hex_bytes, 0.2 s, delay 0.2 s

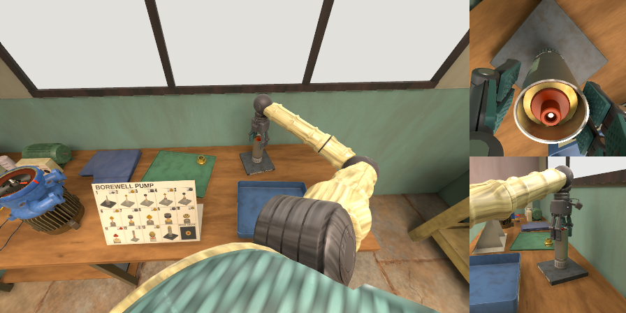R 129 672 772, 0 100 0, 67 0 -75, 68. Base. Head -55 45. Camera 848, 0 72 70, 100 0 0

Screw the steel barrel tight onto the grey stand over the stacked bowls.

80180180A7F8802306653800800800800800
